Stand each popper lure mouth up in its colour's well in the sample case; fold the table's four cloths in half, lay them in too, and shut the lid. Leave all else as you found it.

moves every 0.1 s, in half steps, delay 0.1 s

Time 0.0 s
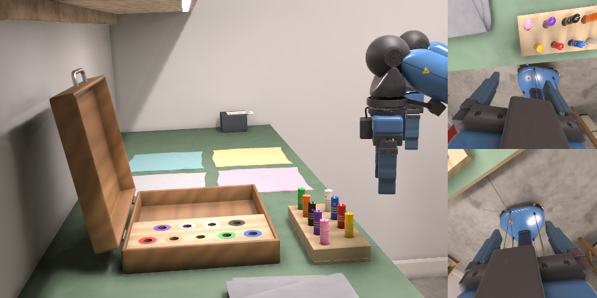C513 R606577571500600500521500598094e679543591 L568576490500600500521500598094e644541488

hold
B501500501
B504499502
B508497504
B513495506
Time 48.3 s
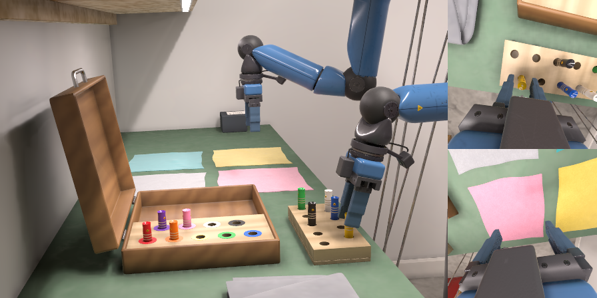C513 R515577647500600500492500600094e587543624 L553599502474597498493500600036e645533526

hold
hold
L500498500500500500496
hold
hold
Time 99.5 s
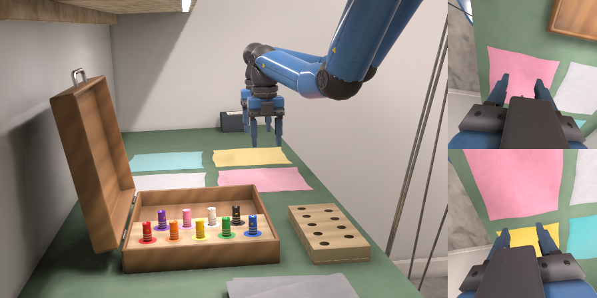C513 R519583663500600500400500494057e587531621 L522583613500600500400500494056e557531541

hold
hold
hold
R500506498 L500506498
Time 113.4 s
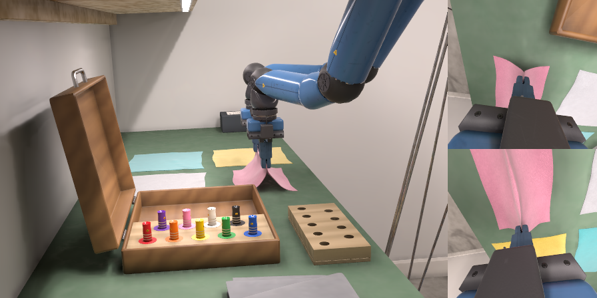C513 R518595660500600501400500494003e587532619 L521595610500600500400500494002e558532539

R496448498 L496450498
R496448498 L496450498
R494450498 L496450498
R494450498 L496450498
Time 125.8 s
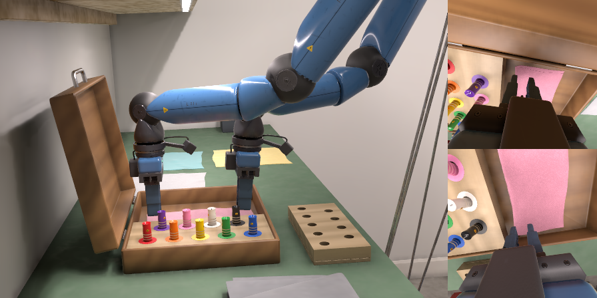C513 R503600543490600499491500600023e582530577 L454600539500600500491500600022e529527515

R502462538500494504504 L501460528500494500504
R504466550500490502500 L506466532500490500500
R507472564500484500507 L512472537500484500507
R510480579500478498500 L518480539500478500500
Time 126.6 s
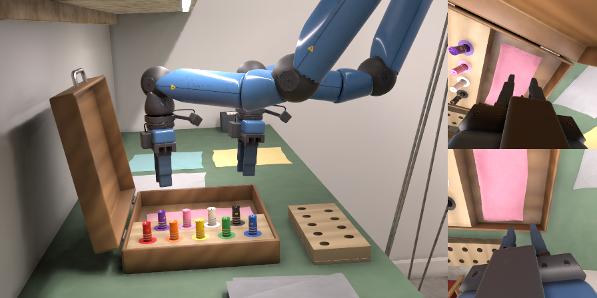C513 R507589572491600496466500594037e591537590 L460589555500600500466500594036e533528522

R506486588502472496503 L528486545500472500503
R506486586502472496500 L530484547500474500500
R506486586502474498503 L532484550502474500503
R504486586502474498500 L532486550502472500500
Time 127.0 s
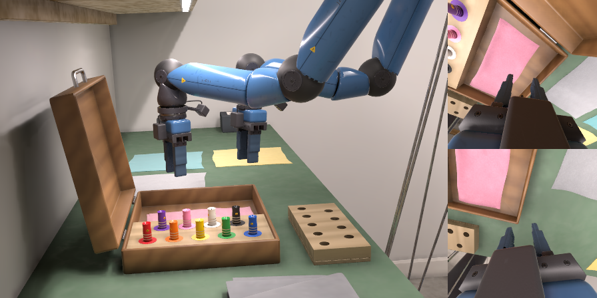C513 R508586592493600496447500585043e592537596 L466586565500600500447500585042e536529525

R504486586502472498503 L534488548500472500503
R504488584504472498500 L538488546500472498500
R506490582504470498500 L544490544500472498500
R510494579502468498500 L552494543500468500500
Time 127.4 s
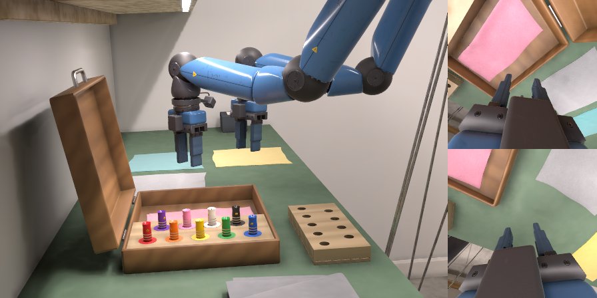C513 R510583611496600496430500572046e590536602 L474583576500600500430500572045e539530529

R514498577502466498503 L558498543500466500504
R514500575504466498500 L562498541500466500500
R514498575504466498500 L564500541500466500500
R513498573502466500500 L566500543502466500500
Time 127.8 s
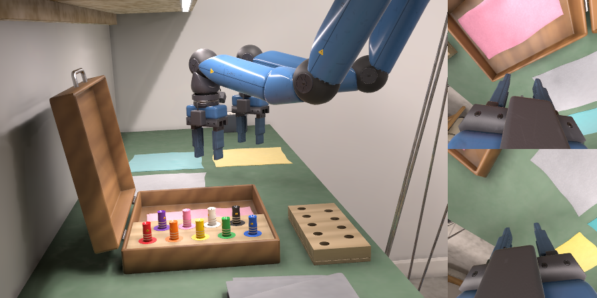C513 R513583627498600497414500551049e589535608 L487582585500600499414500551049e546532531

R511500571502466500504 L566500547502466500503
R511500569504464498500 L566500549500466500500
R509498567504464498500 L568500549500464498500
R509498565502466500500 L570500551500464498500
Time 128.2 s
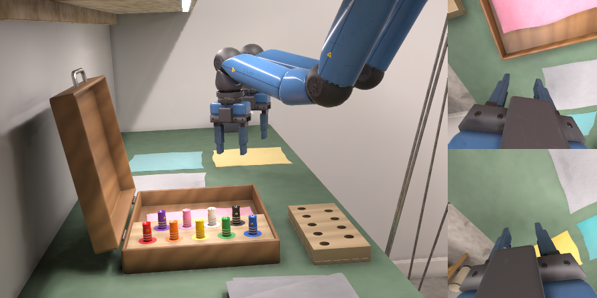C513 R515583643500600498404500527053e588534613 L502582595499600500404500527052e552533533

R509500563502466500503 L568498553500466500503
R509500559504468500500 L564498551500468500500
R508498550504470500500 L558500549500470500500
R504498534502478500500 L542500536502478500500
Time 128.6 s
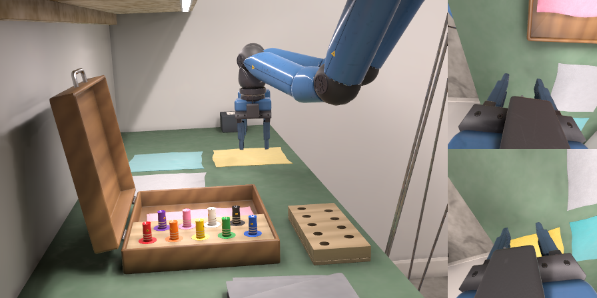C513 R517583656500600499400500502056e587532618 L517583606500600499400500502055e557532538

R503500522500488500500 L527498521502486498500
R502500510500494500500 L514500509
hold
R500498498 L500500500500500500500
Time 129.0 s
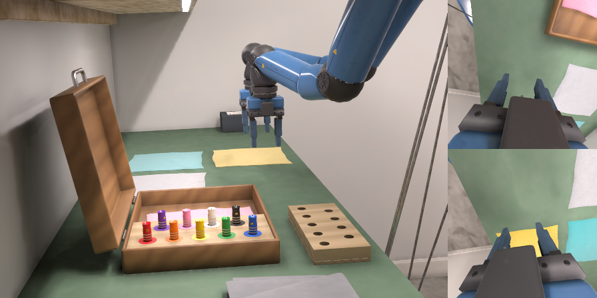C513 R518583661500600499400500492056e586531620 L522583611500600500400500493055e558532540

hold
hold
hold
B501498500
B505491500
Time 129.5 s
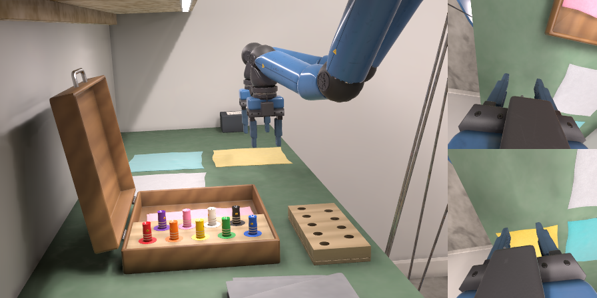C513 R518582661500600500400500493056e586531620 L522583611500600500400500492055e558532540

B511482500
B517473500
B522464499
B526457499
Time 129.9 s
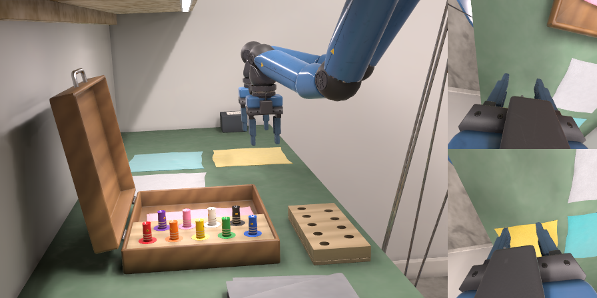C513 R517582670500600500400500493056e585531633 L521582620500600501400500492055e557532553

B529452500
B530449500
B531447500
B531448500
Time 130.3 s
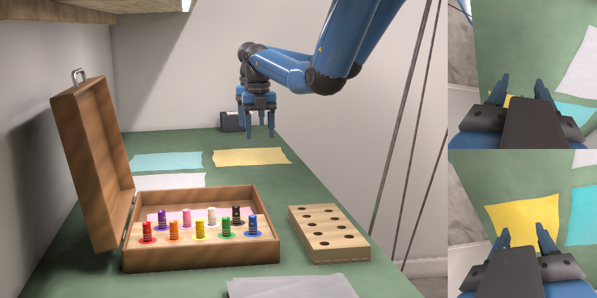C513 R515583697500600500400500493056e583531659 L519583647500600500400500493055e555532579

B531449500
B529453499
B526458500
B521464500
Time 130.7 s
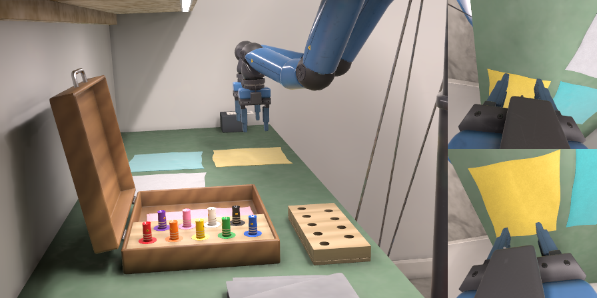C513 R513583722500600499400500493056e581531684 L517583673500600500400500493055e552532604

B517472500
B512481500
B506490500
hold
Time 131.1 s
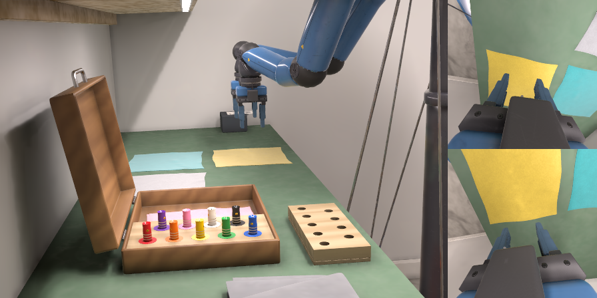C513 R512583736500600499400500493056e580531694 L516583686500600499400500493055e552532614

hold
hold
hold
hold
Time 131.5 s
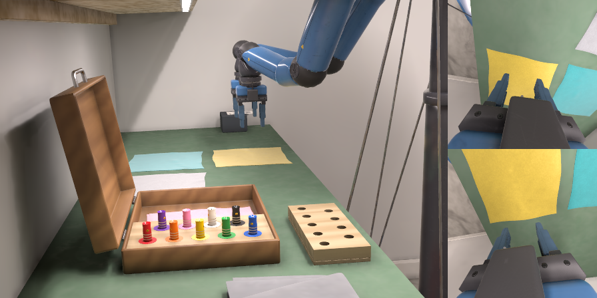C513 R512582734500600500400500493056e580531694 L516582685500600500400500493055e552532614

L500502504
R500508502 L500508500
R502518498 L500518498
R502534498 L500534498
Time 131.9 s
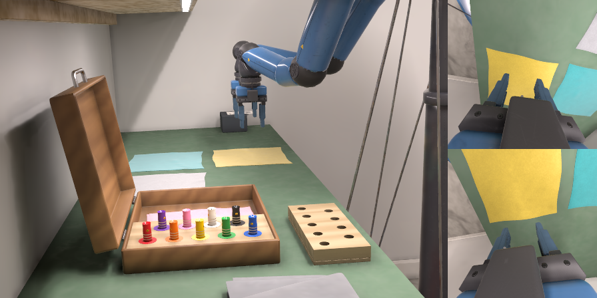C513 R512584735500600499400500493056e581531694 L516584685500600500400500493055e552532614

R502550500 L500550500500502500500
R502562504500502500500 L500560502
R502566504 L500564504
R502562504 L500562504
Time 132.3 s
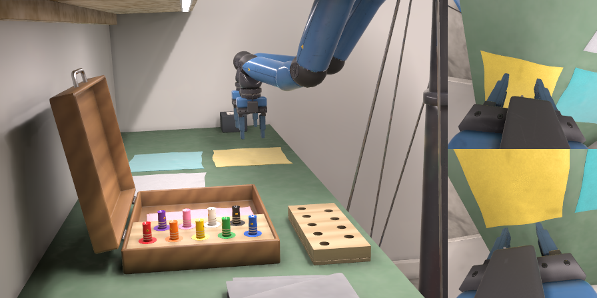C513 R513596735501600499400501494056e580531694 L516596685500600499400500494055e551531615

R504558502502502502500 L500558502502502500500
R502548500 L502548500
R502540498 L502538500
R500530500500500500500 L500532500500500502500
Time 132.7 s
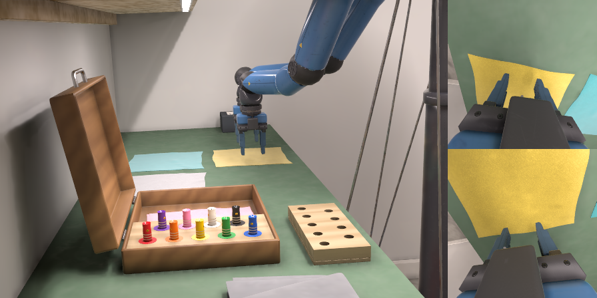C513 R513608736500600500400500495056e579530695 L516608686501600500400501495055e551530617

R500526500 L500526500
R500520500 L500518500
R500514500 L500514500
R500506500 L500508500
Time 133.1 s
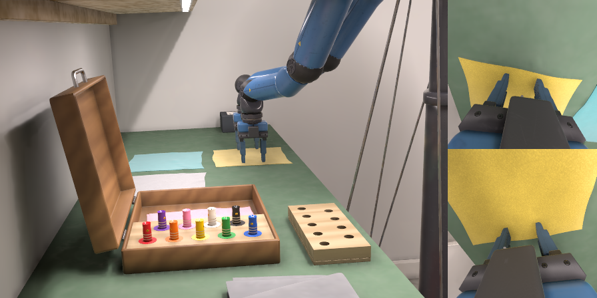C513 R513613736500600500400500495056e578529696 L516613686500600500400500495055e550529618

R500506500 L500504500
hold
hold
R500506500500500500494 L500504500500500500495
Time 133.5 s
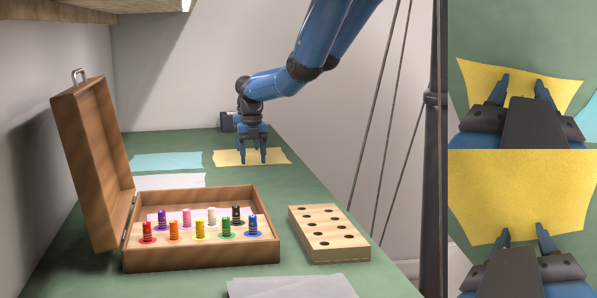C513 R513613736500600500400500495056e577529696 L516613686500600500400500495055e550529619

hold
L500504500500500500495
hold
hold
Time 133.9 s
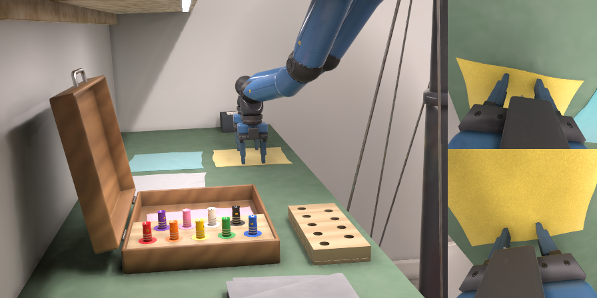C513 R513613736500600501400500495050e577529696 L516613686500600500400500495051e550529619

L500504500500500500497
hold
hold
L500504500500500500496
hold
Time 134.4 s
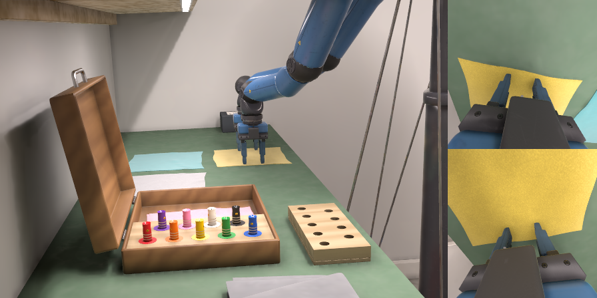C513 R513613736500600500400500495050e577529696 L516613686500600500400500495047e550529618

R500504500498500500494 L500504498500500500497
hold
R500506500500500500494 L498504500500500500497
hold
